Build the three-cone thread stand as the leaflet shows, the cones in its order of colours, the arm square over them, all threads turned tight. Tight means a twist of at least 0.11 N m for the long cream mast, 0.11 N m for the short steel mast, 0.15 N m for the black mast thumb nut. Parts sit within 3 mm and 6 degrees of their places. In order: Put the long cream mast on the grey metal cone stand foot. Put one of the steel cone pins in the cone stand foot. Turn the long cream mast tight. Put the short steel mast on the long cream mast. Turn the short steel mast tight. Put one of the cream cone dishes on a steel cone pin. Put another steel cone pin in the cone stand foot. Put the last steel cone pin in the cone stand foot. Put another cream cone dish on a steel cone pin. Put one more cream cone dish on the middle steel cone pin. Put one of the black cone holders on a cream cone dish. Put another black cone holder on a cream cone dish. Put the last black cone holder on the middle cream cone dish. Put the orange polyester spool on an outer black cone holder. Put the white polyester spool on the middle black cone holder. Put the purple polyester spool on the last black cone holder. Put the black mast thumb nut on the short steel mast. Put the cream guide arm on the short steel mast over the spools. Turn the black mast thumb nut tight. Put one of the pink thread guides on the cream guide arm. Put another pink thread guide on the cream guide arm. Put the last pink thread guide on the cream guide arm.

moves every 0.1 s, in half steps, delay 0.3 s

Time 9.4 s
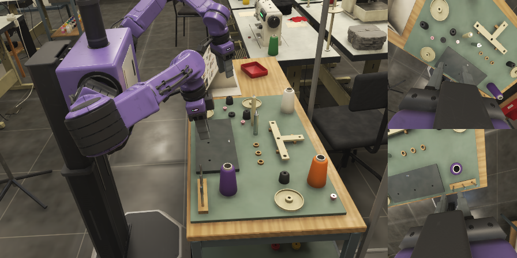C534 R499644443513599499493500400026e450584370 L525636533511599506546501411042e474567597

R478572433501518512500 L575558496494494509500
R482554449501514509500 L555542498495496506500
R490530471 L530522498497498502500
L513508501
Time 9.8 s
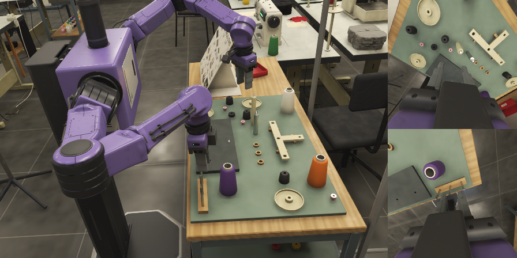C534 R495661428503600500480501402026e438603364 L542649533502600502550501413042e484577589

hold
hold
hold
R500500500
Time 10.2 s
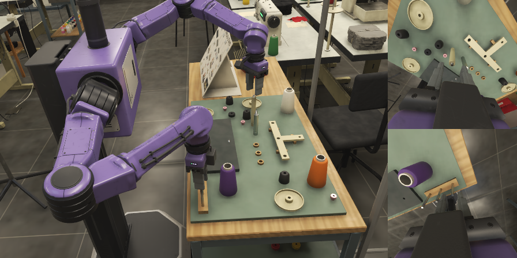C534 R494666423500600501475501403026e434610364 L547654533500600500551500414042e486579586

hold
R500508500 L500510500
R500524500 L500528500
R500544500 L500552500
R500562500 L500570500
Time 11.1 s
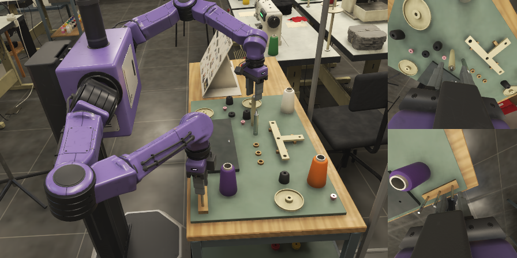C534 R494676423500600500475500403026e435608364 L547665532500600500551500414042e488585586

R500520500 L500524500
R500510500
L500502500
hold
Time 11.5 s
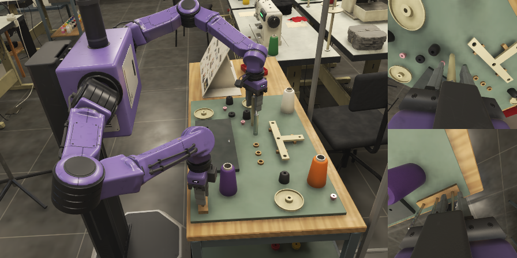C534 R494684423500600500475500403026e439604364 L547674533500600500551500414042e489589585

R500500500500500500493 L500500500500500500490
L500500500
hold
hold
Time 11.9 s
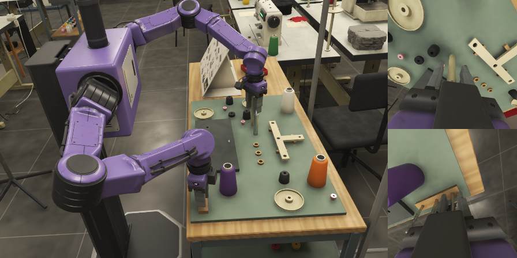C534 R494684423500600500475500403024e439603365 L547674533500600500551500414032e489589585

R500500500500500500481 L500502500500500500468
hold
hold
hold
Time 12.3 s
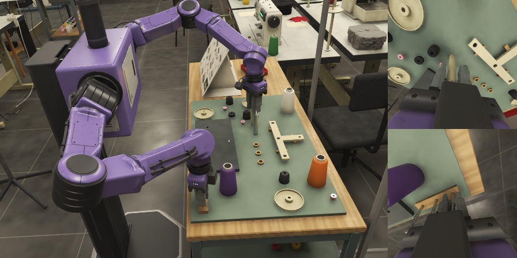C534 R494684423500600500475500403007e439603365 L547674533500600500551500414019e489589585

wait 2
L500478500
L500452500
L500412500500496500500
L494392495500490500500
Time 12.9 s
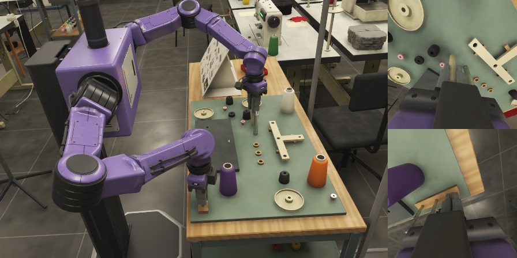C534 R494684423500600500475500403007e439603365 L547674533500600500551500414018e489589585

L475404474500478500500
L455434449500466500500
L432472423500458500500
L422494408500454500500
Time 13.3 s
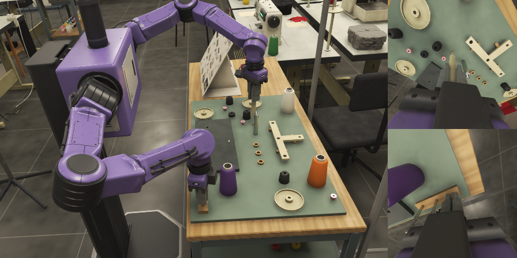C534 R494684423500600500475500403007e439603365 L546657531500600500556500417018e486581587

L413508402499454503500
L414510404498456501500
L427508419498464501500
L446506440500472500500
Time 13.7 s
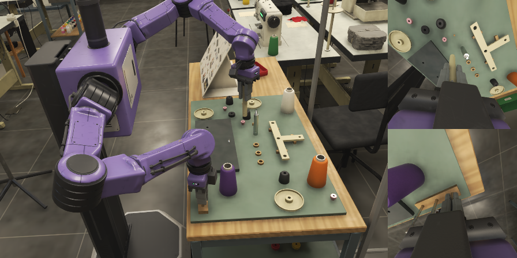C534 R494684423500600500475500403007e439603365 L533654516500600500576500435018e486578583

L469502466
L487502485500492500500
L496500498
hold
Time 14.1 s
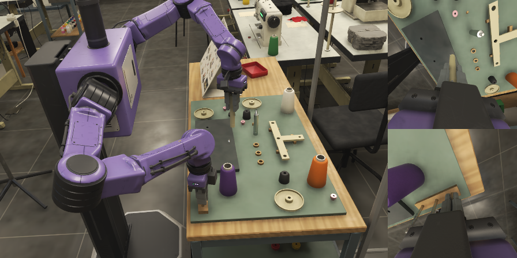C534 R494684423500600500475500403007e439603365 L522656504500600501587500451018e488577577

hold
L499512498
L495526496
L492542491
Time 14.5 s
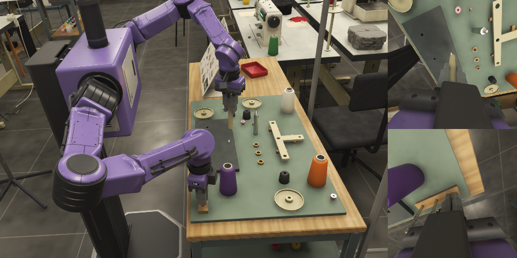C534 R494684423500600500475500403007e439603365 L522656504500600500587500452018e488577577

L490548492
L493544493
L495536496
L499524498
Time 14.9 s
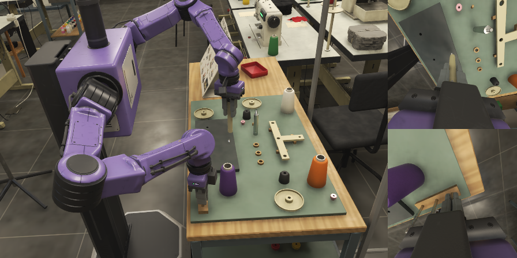C534 R494684423500600500475500403007e439603365 L521662503500600501587500451018e489580576

L498518501
L501514502
L498514501
L500510500
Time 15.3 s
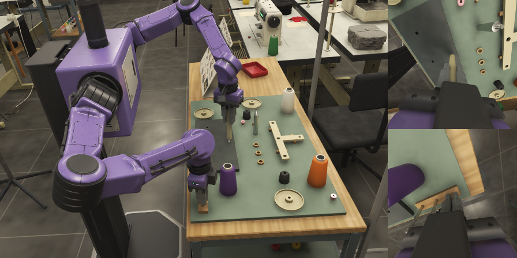C534 R494684423500600500475500403007e439603365 L520667502500600500587500451018e491583575

hold
hold
R501500502 L501504502498546501500
L500504500500594500500
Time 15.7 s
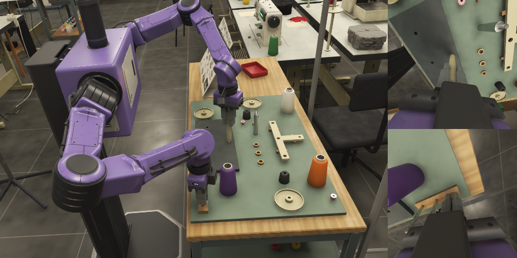C534 R494684423500600500475500403007e439603365 L520669502500600500587500451018e491584575

L500504500500628500500
L500504500500636500500
L500504500500636500500
L502504499500636500500
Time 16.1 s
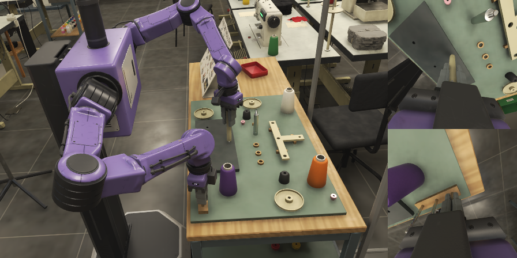C534 R494684423500600500475500403007e440603365 L520669502500600500559500419018e491583575

L502504499500636500500
L500502500500630500500
L500502500500592500500
hold
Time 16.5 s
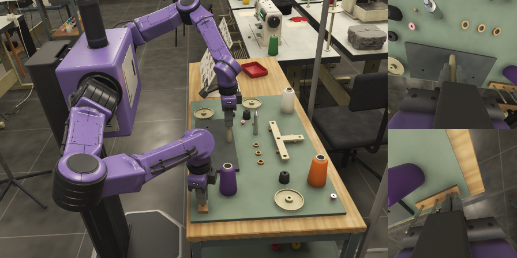C534 R494684423500600500475500403007e440603365 L520669502500600500480500402018e491582574

hold
hold
hold
L502504499500454500511
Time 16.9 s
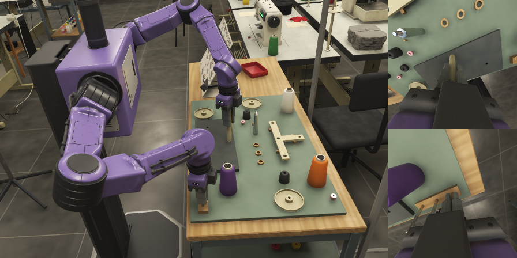C534 R494684423500600500475500403007e440603365 L520669502500600500444500417018e490582574

L502504499500408500500
L500502500500374500500
L500498500500368500500
L498498501500366500500
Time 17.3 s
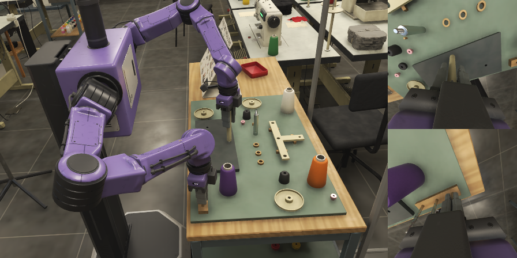C534 R494684423500600500475500403007e440603365 L520670502500600500464500407029e491582574

L500500500500364500500
L500500500500364500500
L500500500500364500500
L500500500500364500500
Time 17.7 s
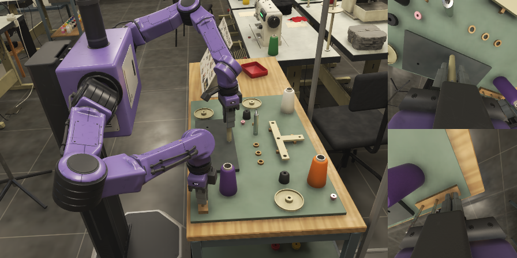C534 R494684423500600500475500403007e440603365 L520669502500600500544500410029e491583575

L500500500500364500500
L500500500500366500500
L498498501500366500500
L498500501499366498500
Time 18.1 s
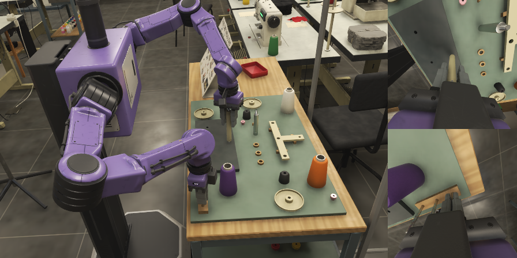C534 R494684423500600500475500403007e440603365 L520669502500600500596500473029e491585575

L500500500499364498500e499502506
L500500500500364500500
L500498500500364500500
L500500500500364500500
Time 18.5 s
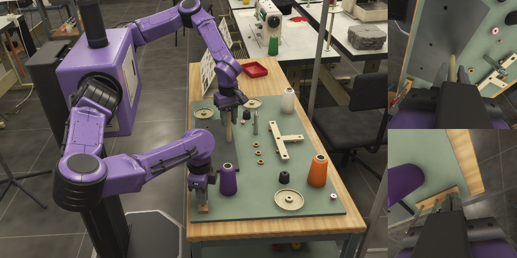C534 R494684423500600500475500403007e440603365 L520669502500600500585500553029e491586576

L500500500500366500500
L500500500500366500500
L500498500500366500500
L500500500500364500500
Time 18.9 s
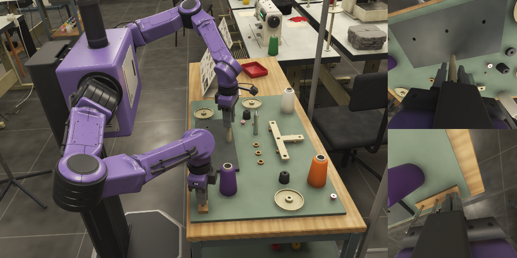C534 R494684423500600500475500403007e440603365 L520669502500600500518500598029e491587577

L498500501500364500500
L500500500500364500500
L500500500500364500500
L500500500500364500500
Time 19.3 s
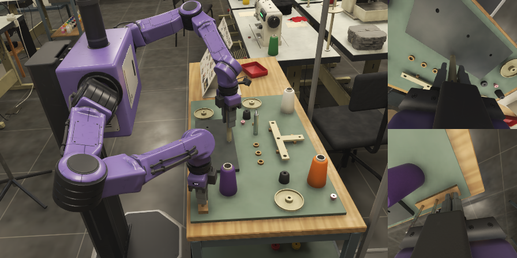C534 R494684423500600500475500403007e440603365 L520669502500600500439500579029e492590577

L500500500500380500472
L500500500500458500500
L498500501500546500500
L501500502500610500500
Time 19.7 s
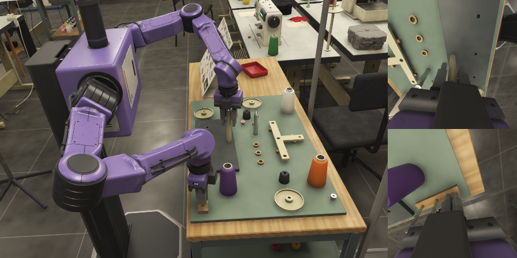C534 R494684423500600500475500403007e440603365 L520669502500600500400500510027e492592578

L501500502500632500500
L501500502500636500500
L501500502500636500500
L503500501500636500500
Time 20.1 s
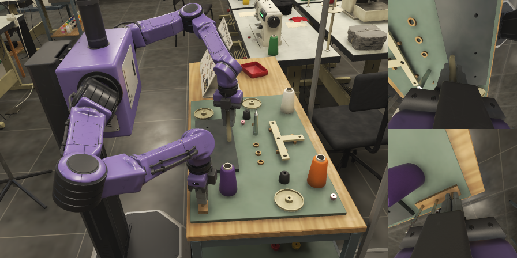C534 R494684423500600500475500403007e440603365 L520669502500600500414500551018e492591578

L503500501500636500500
L503500501500636500500
L503500501500634500500
L502500499500634500500
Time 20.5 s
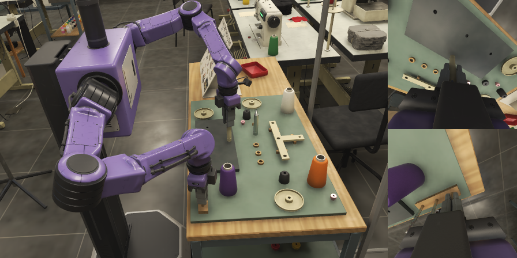C534 R494684423500600500475500403007e440603365 L520669502500600500481500598018e491588577

L502500499500636500500
L502500499500636500500
L502500499500636500500
L502500499500636500500
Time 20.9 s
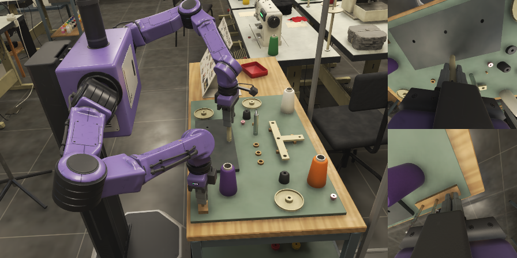C534 R494684423500600500475500403007e440603365 L520669502500600500560500580018e491586576

L502500499500636500500
L502500499500636500500
L502500499500634500500
L501500497500634500500
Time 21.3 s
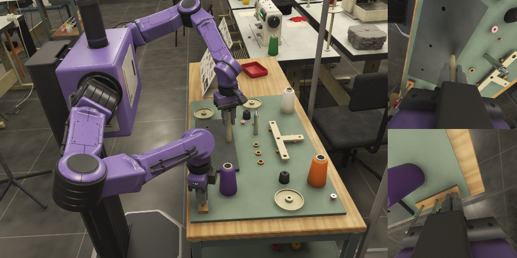C534 R494684423500600500475500403007e440603365 L520669503500600500600500509018e491585575

L501500497500636500500
L501500497500636500500
L499500498500636500500
L499500498500636500500
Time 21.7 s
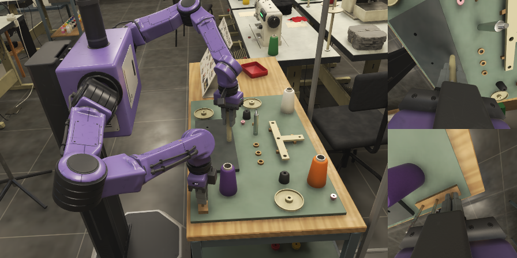C534 R494684423500600500475500403007e440603365 L520669503500600500574500433018e491584575

L499500498500636500500
L500500500500636500500
L500500500500628500500
L500500500500588500500
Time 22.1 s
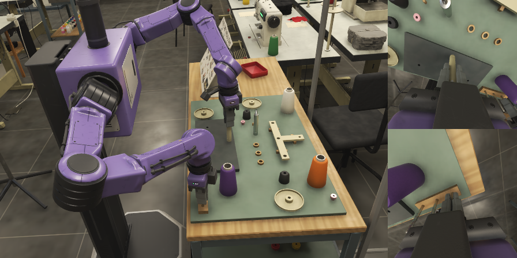C534 R494684423500600500475500403007e440603365 L520669502500600500500500400018e491583574

L500500500500544500500
hold
hold
hold
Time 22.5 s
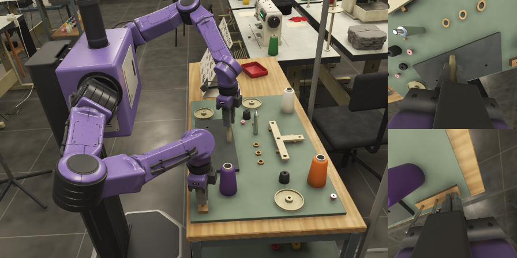C534 R494684423500600500475500403007e440603365 L520669502500600500444500417018e491582574

L500500500500454500511
L500500500500408500500
L500500500500372500500
L500500500500366500500
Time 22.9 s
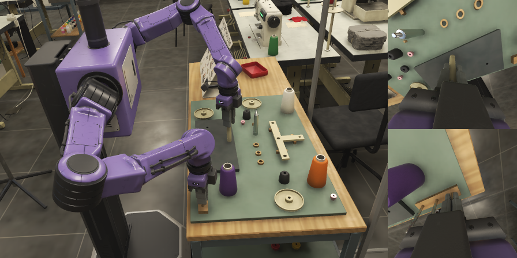C534 R494684423500600500475500403007e440603365 L520669502500600500448500415028e491582574

L500500500500364500500
L498500501500364500500
L498500501500364500500
L498500501500366500500
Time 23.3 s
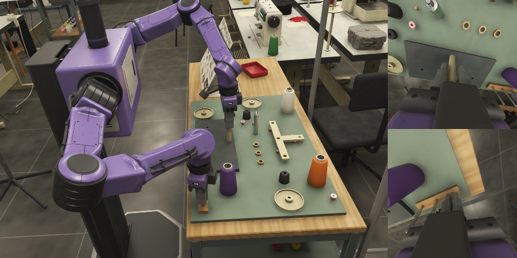C534 R494684423500600500475500403007e440603365 L520669502500600500525500403029e491583574

L500500500500366500500
L500500500500364500500e499500503
L500500500499364498500
L500500500499364498500
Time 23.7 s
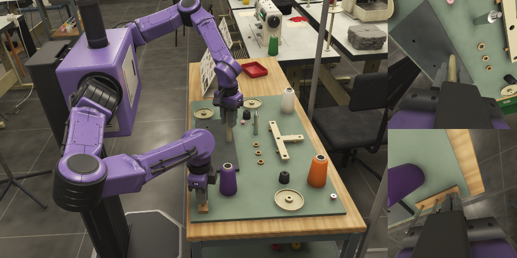C534 R494684423500600500475500403007e440603365 L520669502500600500588501453029e491585575

L500500500500366500500
L500500500500364500500
L500500500500364500500
L500500500500364500500
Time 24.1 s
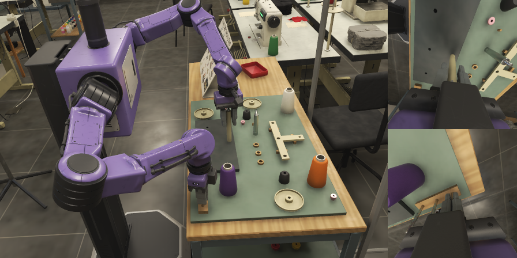C534 R494684423500600500475500403007e440603365 L520669502500600500594500534029e491585576

L500498500500366500500
L500498500500366500500
L500500500500366500500
L500500500500364500500
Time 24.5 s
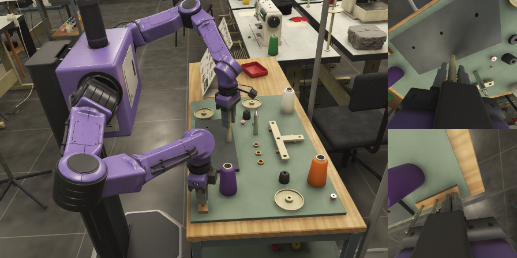C534 R494684423500600500475500403007e440603365 L520669502500600500538500593029e491587576

L500500500500364500500
L500500500500364500500
L500500500500364500500
L500500500500364500500
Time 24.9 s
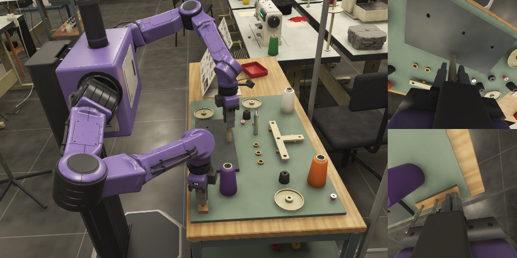C534 R494684423500600500475500403007e440603365 L520669502500600500457500590029e492589577

L500500500500366500500
L498500501500380500472
L500500500500458500500
L501500502500546500500
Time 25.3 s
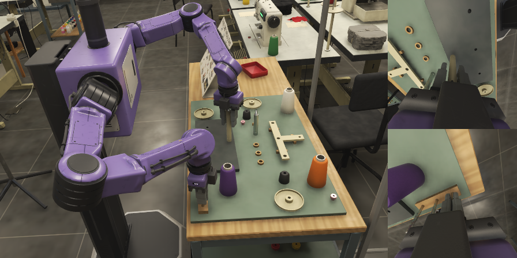C534 R494684423500600500475500403007e440603365 L520669502500600500404500528029e492592578

L500500500500610500500
L500500500500632500500
L501500502500636500500
L501500502500636500500
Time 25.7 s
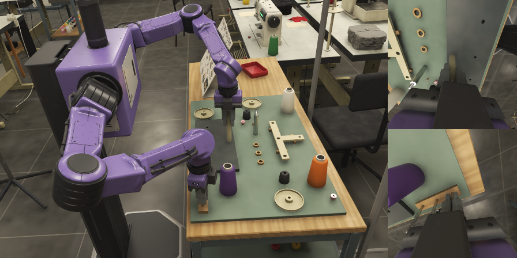C534 R494684423500600500475500403007e440603365 L520669502500600500405500532017e492592578

L501500502500636500500
L503500501500636500500
L503500501500636500500
L502500499500636500500
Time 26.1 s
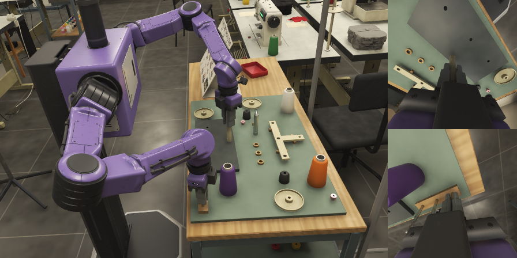C534 R494684423500600500475500403007e440603365 L520669502500600500461500592017e492589577

L502500499500634500500
L502500499500634500500
L502500499500636500500
L502500499500636500500
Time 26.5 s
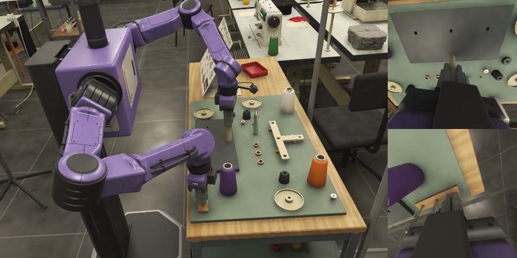C534 R494684423500600500475500403007e440603365 L520669502500600500542500591017e491587576

L502500499500636500500
L502500499500636500500
L502500499500636500500
L502500499500636500500
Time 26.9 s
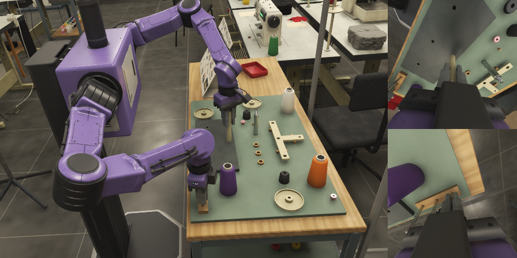C534 R494684423500600500475500403007e440603365 L520669503500600500595500530017e491585576

L502500499500634500500
L501500497500634500500
L499500498500636500500
L499500498500636500500
